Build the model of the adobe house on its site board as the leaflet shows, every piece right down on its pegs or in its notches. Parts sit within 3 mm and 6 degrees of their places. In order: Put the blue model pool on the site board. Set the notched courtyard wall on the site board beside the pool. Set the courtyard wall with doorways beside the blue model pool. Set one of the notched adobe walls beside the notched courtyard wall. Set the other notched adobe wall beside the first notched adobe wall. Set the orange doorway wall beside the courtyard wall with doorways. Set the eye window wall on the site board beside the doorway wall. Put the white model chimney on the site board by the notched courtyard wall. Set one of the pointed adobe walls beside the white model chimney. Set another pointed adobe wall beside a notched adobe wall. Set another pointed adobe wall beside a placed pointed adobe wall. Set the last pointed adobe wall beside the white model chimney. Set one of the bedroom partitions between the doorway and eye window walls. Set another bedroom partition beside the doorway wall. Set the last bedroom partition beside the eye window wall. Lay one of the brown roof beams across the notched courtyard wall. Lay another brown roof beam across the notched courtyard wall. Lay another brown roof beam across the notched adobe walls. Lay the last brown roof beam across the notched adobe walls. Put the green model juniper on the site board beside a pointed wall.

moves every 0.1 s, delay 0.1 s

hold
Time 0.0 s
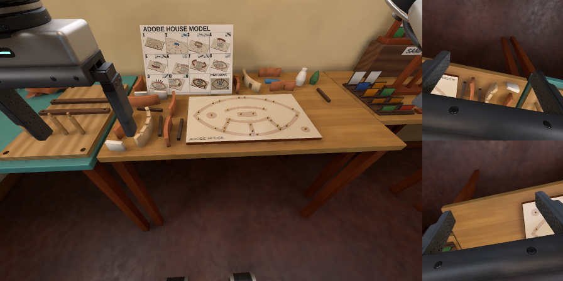C546 R618553327500600500400500495110e549500305 L450543295500600500400500495110e384509277 E497547

E502509
E507528
E512545
E513546
hold
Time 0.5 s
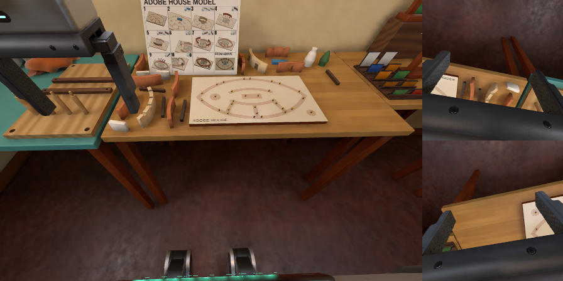C553 R621551324500600500400500498110e551498305 L452541298500600500400500498110e385507282 E499554

hold
hold
hold
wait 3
R500501500 L500501500
R500507500e500507500 L500507500e500507500
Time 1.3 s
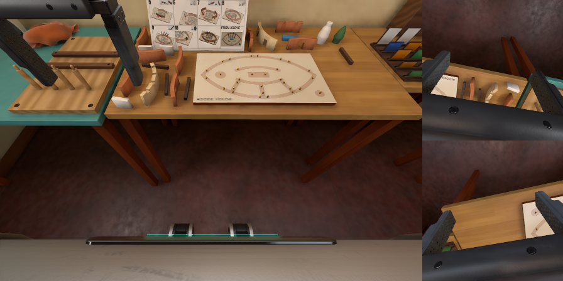C558 R623549323500600500400500500110e553496305 L454540300500600500400500500110e386506286 E500558

R500516500e500516500 L500516500e500516500
R500522500e500521500 L500522500e500521500
R500525500e500522501 L500524500e499523500
R500524500e500522501 L500524500e499522500
R500521501e500521500 L500521500e500520500
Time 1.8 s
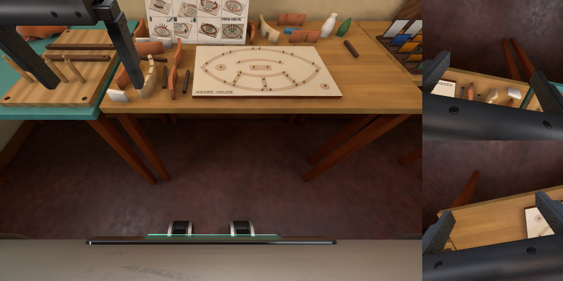C558 R623551323500600500400500500110e553497305 L454541300500600500400500500110e386506286 E500558

R500515500e500518499 L500516500e501518500
R500507500e500511499 Le501512500
L500501500
hold
hold
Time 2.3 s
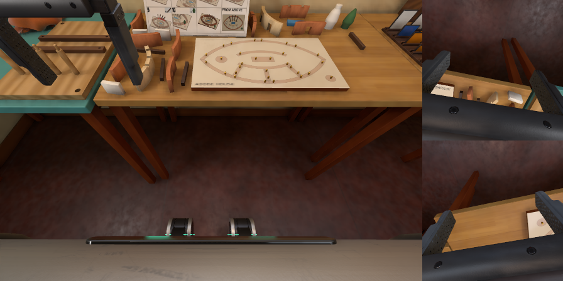C558 R623549323500600500400500500110e553497305 L454540300500600500400500500110e386506286 E500558

hold
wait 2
R501500499
R503499497499500499500
R505498496499499498500
R506498495499499498500e501505502
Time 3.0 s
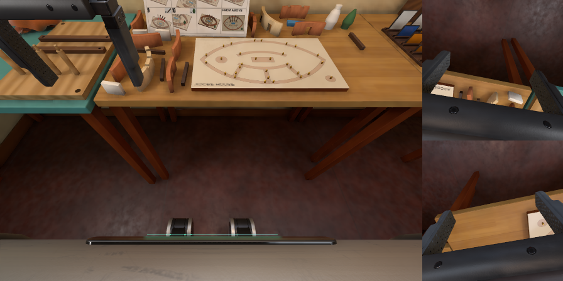C558 R623549322501600499400501500110e553497305 L454540300500600500400500500110e386506286 E500558

R508497493498499498500e503508503
R509496492498499497500e502506502
R510495492498498496500e502505502
R512493490497498495500e503507503
R513492489496498495500e503508503
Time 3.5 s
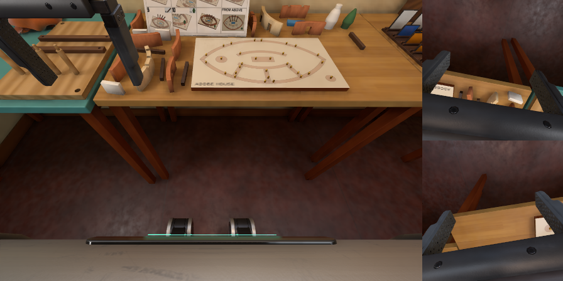C558 R628547318506600496400506497110e554499306 L454540300500600500400500500110e386506286 E500558

R513492488496497495500e504509503
R513490487495497494500e503509503
R514488486494497493500e504511504
R514486485494496493500e505513504
R514485485493495493500e506515504
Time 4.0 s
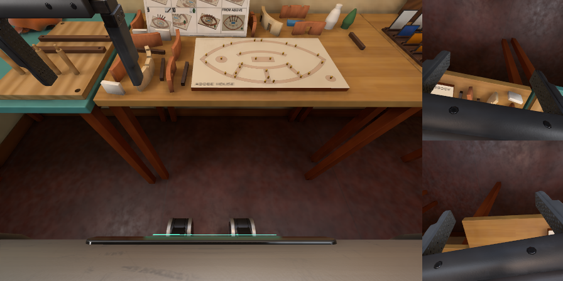C558 R635542311517598488402516491110e556504307 L454540300500600500400500500110e386506286 E500558

R513482486492495493500e505514503
R512480486492495492500e505514503
R511479486491494492500e505516503
R509477487489494492500e506518503
R507475490488493491500e506519503
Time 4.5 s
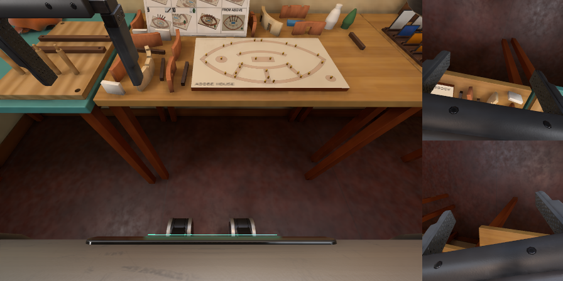C558 R642531303533591476407528478110e559512309 L454540300500600500400500500110e386506286 E500558

R504474491487493491500e504518502
R502473493486493491500e503519501
R499472496484492491500e506521501
R496471498483492491500e506520501
R493471502482492492500e507522500
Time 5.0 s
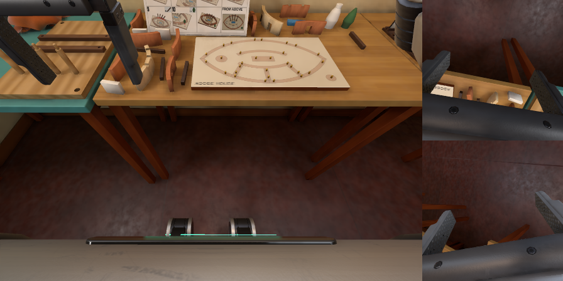C558 R644516299552576460417534457110e562522310 L454539300500600500400500500110e386506286 E500558

R490472505480491492500e507522499
R486475509478491492500e507525498
R482476514477492492500e505525497
R479479518476492492500e505525496
R475483521474492493500e506525495
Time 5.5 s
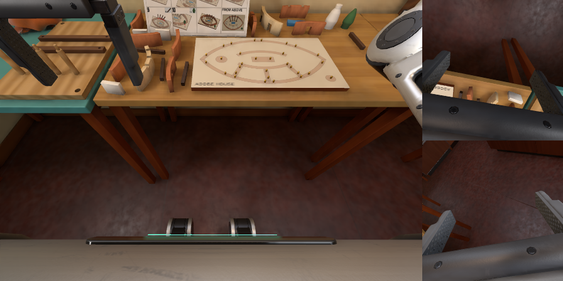C558 R637501303570547446431524432110e566535310 L454540300500600500400500500110e386506286 E500558

R472487525473493493500e507525494
R471492527473493492500e509526492
R474496525476494490500e513526489
R484498519484494486500e524523485
R499496511496493480500e537517480
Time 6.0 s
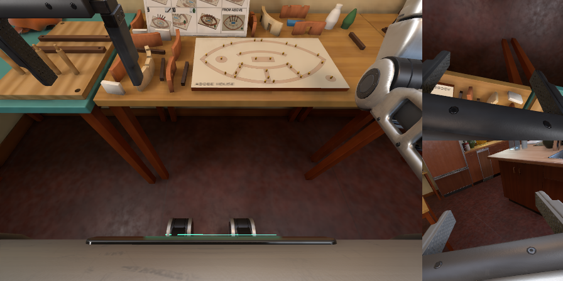C558 R622495317582506443443495418110e570549305 L454540300500600500400500500110e386506286 E500558

R511492505505490477500e544510476
R515491503508487477500e545506472
R512493505507484478500e544502469
R507495509504482480500e542498467
R494496512499481479500e539494466
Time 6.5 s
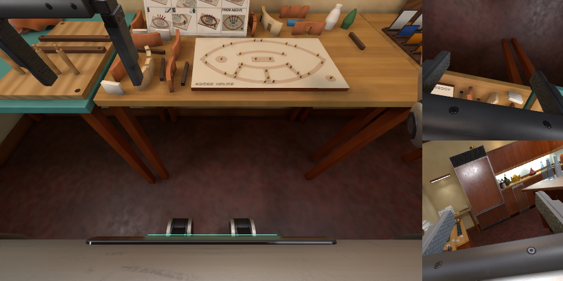C558 R625492321587475458461516409110e593555291 L454540300500600500400500500110e386506286 E500558

R468494512492483475500e531494469
R438493508487487471500e519496478
R418496501486491470500e511498487
R410503491487494470500e507499492
R411510479490496470500e506499492
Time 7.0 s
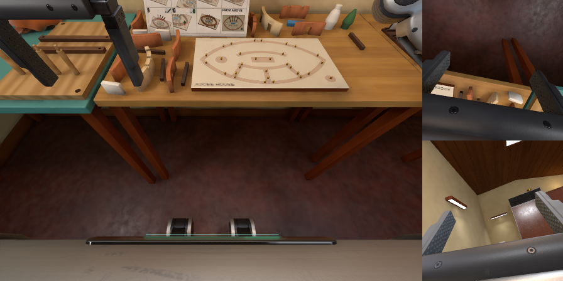C558 R602489326570429494501509400110e607553277 L454540300500600500400500500110e386506286 E500558

R418512466494500469500e506497491
R435507455503510470500e508494490
R455500453513522473500e509493490
R468498457521529476500e508490492
R472502462525533478500
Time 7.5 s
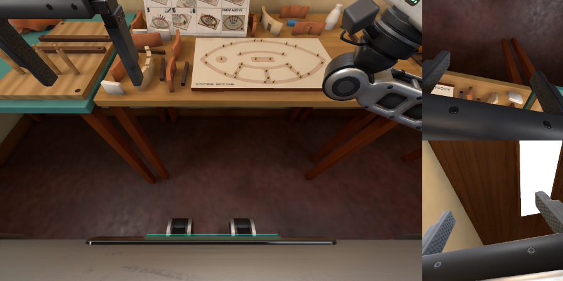C558 R563493308522403493492505400110e611551272 L454540300500600500400500500110e386506286 E500558

R473508468528534480500
R473515474530534481500
R473523482530533482500
R475530489530531483500
R478536496531529483500
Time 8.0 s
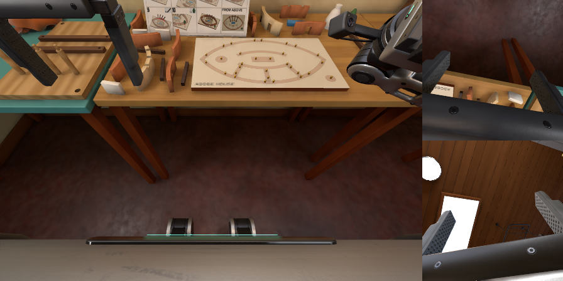C558 R548500292467420450450560437110e616545267 L454540300500600500400500500110e386506286 E500558

R483540504531526483500
R489542511531524483500
R495544516531523483500
R501545520530521483500
R508545525529519482500
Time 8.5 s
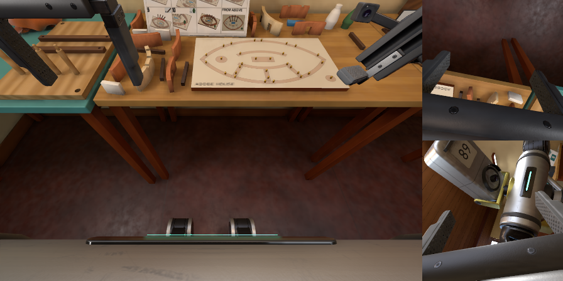C558 R540522295421472446461592509110e619540262 L454540300500600500400500500110e386506286 E500558

R515544528529517481500
R522541530528515480500
R528538530527512480500
R532535528525509479500
R533529523523506479500
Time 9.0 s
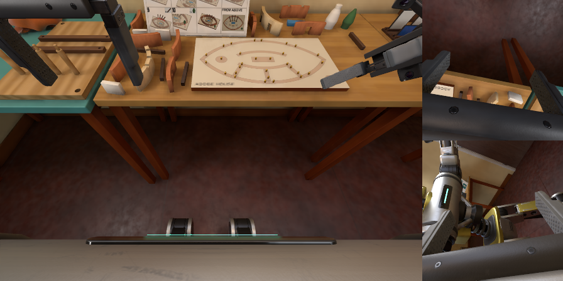C558 R550546311408527473504577564110e621536256 L454540300500600500400500500110e386506286 E500558

R530523516521501478500e503488494
R524517506518495477500
R514509496515489479500
R506503489510487481500
R502500487507487483500e500493505
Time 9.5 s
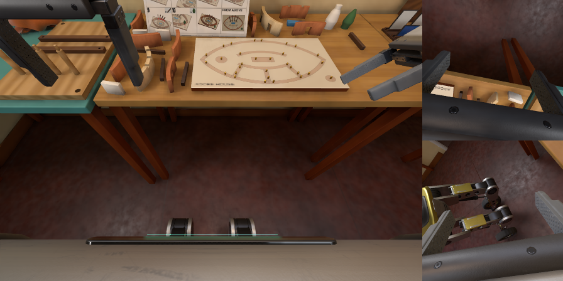C558 R564558317428569489525540588110e622532254 L454540300500600500400500500110e386506286 E500558

R502499487506488484500e500491505
R503499489506489484500e500493505
R504498491505490485500e499495506
R506497493505491486500e499494505
R507497494506493487500e499493502 Le499499499
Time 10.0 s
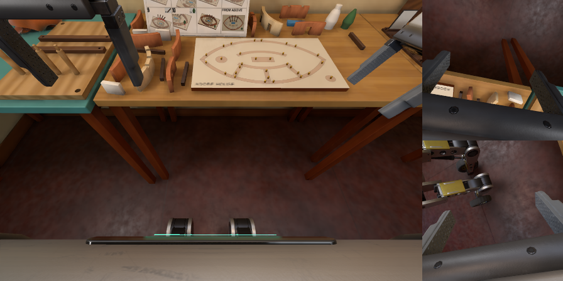C558 R566557310456589486514523596110e621528257 L454540300500600500400500500110e386506286 E500558

R507497495506494487500e499494501
R508496496505494488500e499495502
R507496497504495489500e499494502
R507496498504496490500
R506496498504497491500
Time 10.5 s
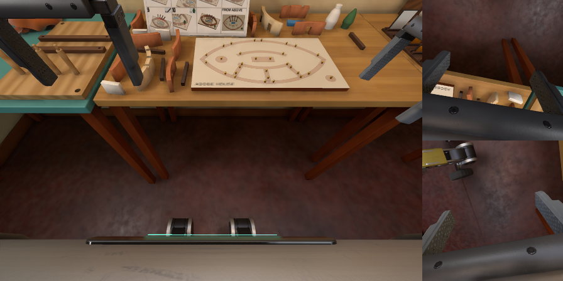C558 R570555308480598491506510599110e621525257 L454540300500600500400500500110e386506286 E500558

R505496499504497492500
R505496499503497493500
R505496499503498494500
R504497499503499495500e500495498
R503497500502499496500
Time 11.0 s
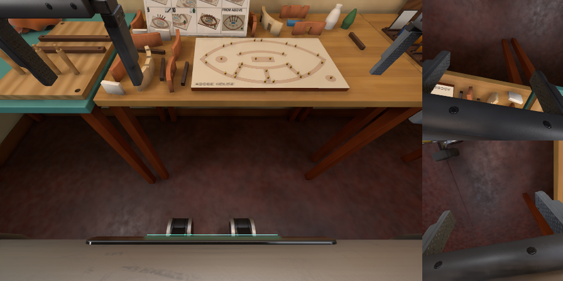C558 R573553307495600498501502600110e621523258 L454540300500600500400500500110e386506286 E500558

R502498500501499497500
hold
hold
B500500499
B501500493
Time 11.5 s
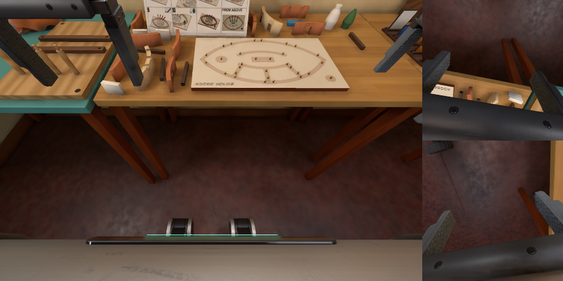C558 R574552307500600500500500600110e621522258 L454540300500600500400500500110e386506286 E500558

B503500482
R501500500 B505500470
L501500501 B506500460
R501500499 B507500451
B508499442
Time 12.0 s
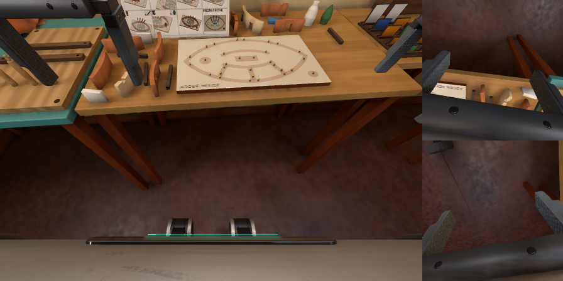C558 R574552307500600500500500600110e620522260 L454540300500600500400500500110e385506283 E500558

B510499435
L501500500 B511499430
R500500500 B511499426
B511499424
B511500424
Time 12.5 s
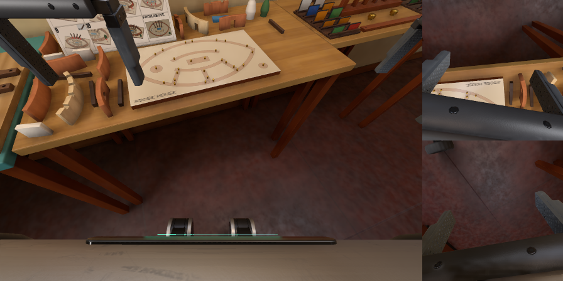C558 R574552307500600500500500600110e620522261 L454540300500600500400500500110e385506282 E500558

B511500425
B511499428
B510499432
B509499439
B508500446
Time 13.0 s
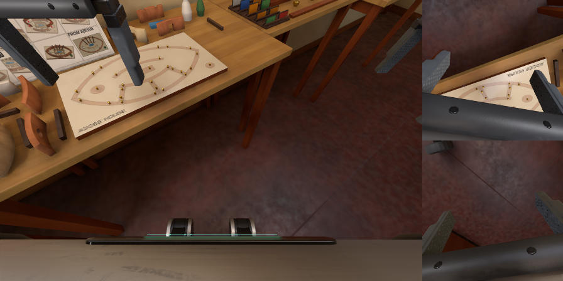C558 R574552307500600500500500600110e620522260 L454540300500600500400500500110e385506283 E500558

B507500455
B505500465
B503500476
R499500501 L499500499 B502500487
B504500496
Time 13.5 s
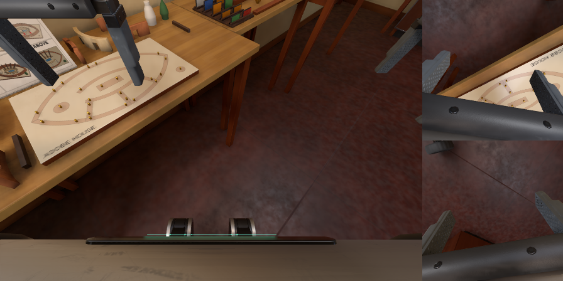C558 R574552307500600500500500600110e621522258 L454540300500600500400500500110e386506286 E500558

B513500500
B527500501
B542500500
B552500500
B556500500
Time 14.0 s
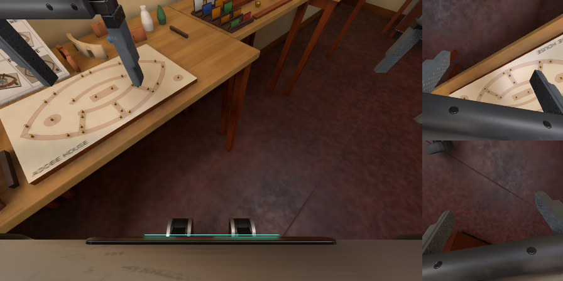C557 R574552307500600500500500600110e621522255 L454540300500600500400500500110e386506283 E500558

B555500501
B551500501
B542500500
B529500500
B513500500
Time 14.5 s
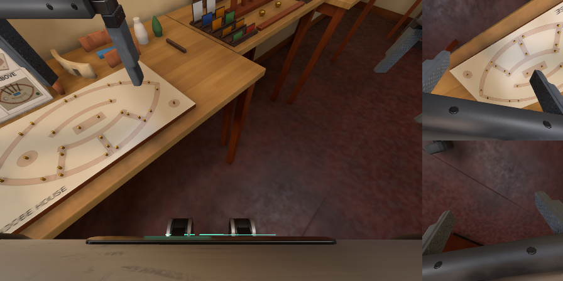C558 R574552307500600499500501600110e621522256 L454540300500600500400500500110e386506284 E500558

B503500504
B501500513
B504500524
L499501501 B508500535
R499500501 B511500545
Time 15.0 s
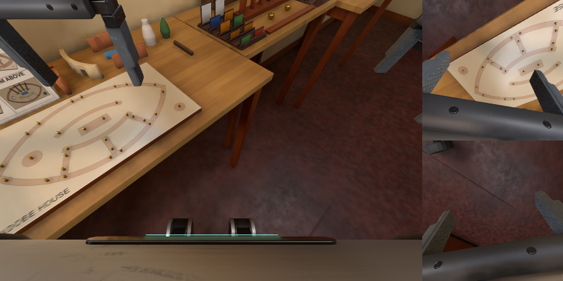C557 R574552307500600500500500600110e621522258 L454540300500600500400500500110e386506286 E500558

L499500500 B513501554
B514501562
B515501568
B516501572
B517501575
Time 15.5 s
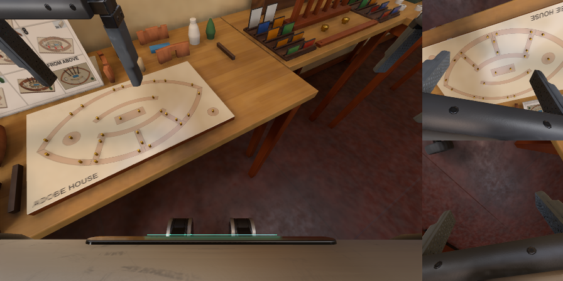C558 R574552307500600500500500600110e622522254 L454540300500600500400500500110e388506288 E500558

R499500501 B517501576
B516501575
B516501573
B515501569
B514501563
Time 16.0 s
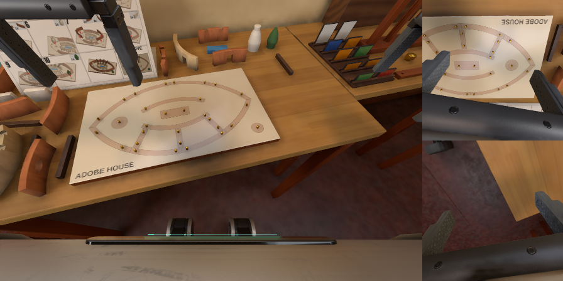C558 R574552307500600500500500600110e621522254 L454540300500600500400500500110e388506288 E500558

B512501555
R501500499 B510500547
B508500538
B506500527
R500499499 B504500515
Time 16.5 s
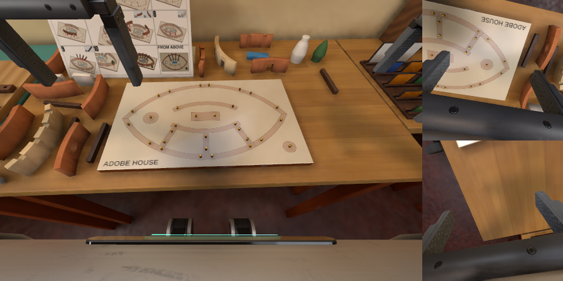C558 R574552307500600500500500600110e621522257 L454540300500600500400500500110e387506286 E500558

L501500500 B504500505
R501500499 B513500500
B528500499
B540500500
B545500500
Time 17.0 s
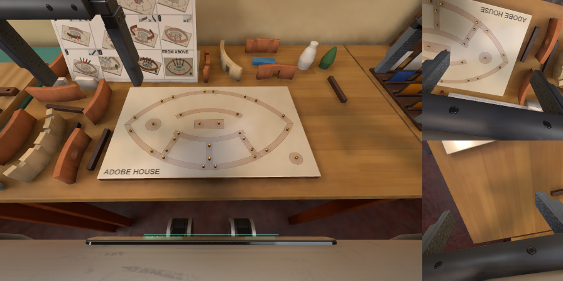C557 R574552307500600500500500600110e621522256 L454540300500600500400500500110e386506284 E500558

B540500499
B526500499
hold
hold
hold
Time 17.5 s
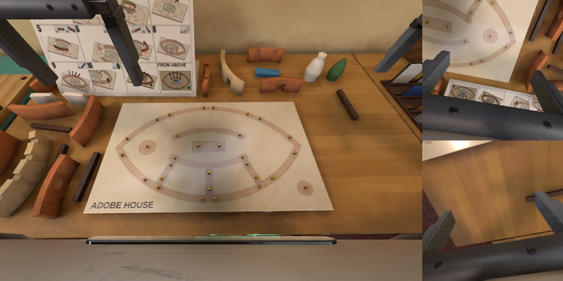C558 R574552307500600499500501600110e621522258 L454540300500600500400500500110e386506286 E500558

hold
hold
hold
R496502509500500500460 L491506496500500500460
R491504521500501500460 L480513492499500500460
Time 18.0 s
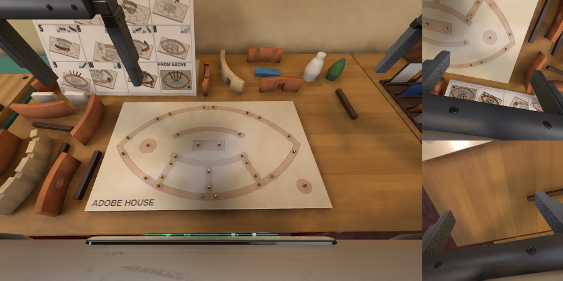C558 R574552307500600500500500600110e621522258 L454540300500600500400500500110e386506286 E500558

R484506534500501500460 L467521488498500500460
R479508544500501500482 L458527484497500500460
R477509550500502500500 L453530481495499500500
R476509553501503500500 L451531480495499500500
R476510553501503500500e469495540 L451531479495500500500
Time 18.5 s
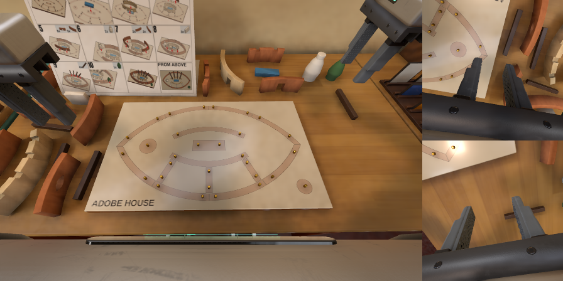C558 R564556330499600499503501600052e613521276 L432554292501600494400501499030e371518268 E500558

R476510553501503499500e465497539 L451531479495500501500
R476509553501503499500e462499536 L451531480495500501500
R476511553501502500500 L452530480495500500500
R476512553501502500500 L456528482496499500500
R477515552501503500500 L462524485497499501500e506506459
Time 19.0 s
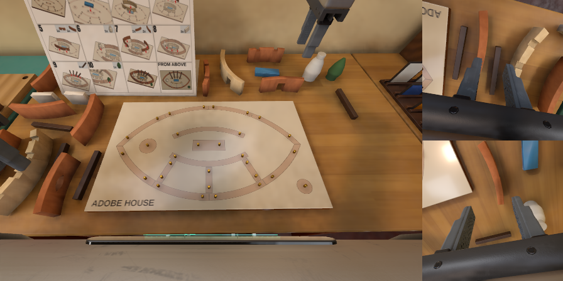C558 R551561359500600499509501600052e592520298 L405571280501599485400501499030e364528233 E500558

R480526546 L471518489e505504472
R484538537502502500500 L481511493e504501482
R490543523 L491506496e503502492
R496541511 Le501502499
R499532504
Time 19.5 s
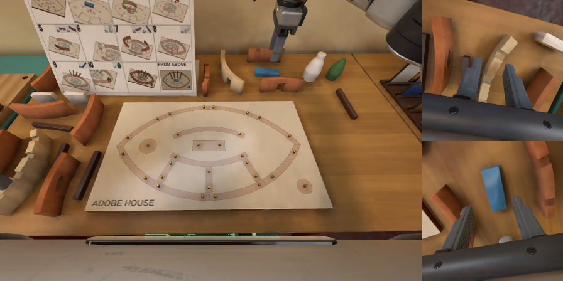C558 R542579378500600500512501599052e567526310 L394579276500599483400500499030e366530219 E500558

R500522501
R500511501
hold
hold
hold
R501507500
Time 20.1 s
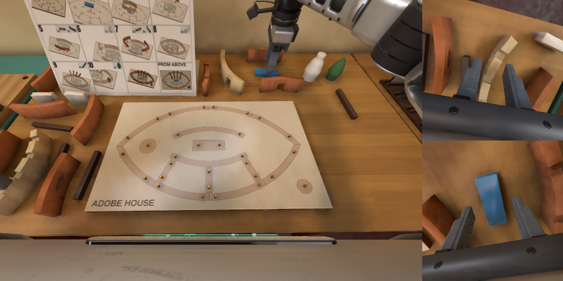C558 R542588378500600500512500599052e565531310 L394579276500599483400500498030e366530219 E500558

R501515499
R501517499
R500514499
R500508500
R500503500499499500460
